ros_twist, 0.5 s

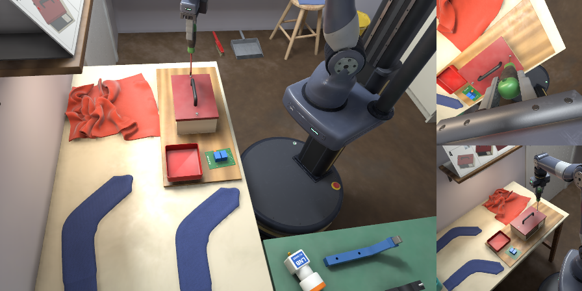R 417 -328 286, 2 -1 -100, -68 -73 0, 32. Base. Camera 857 418 843, -38 -47 -80, -83 55 8

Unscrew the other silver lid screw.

twist: {linear: {x: -0.003, y: -0.007, z: 0.001}, angular: {x: 0.03, y: -0.01, z: -2.17}}
gripper: {position: 0.001}
cmd_vel: {linear: {x: 0.000, y: 0.000}, angular: {z: 0.000}}
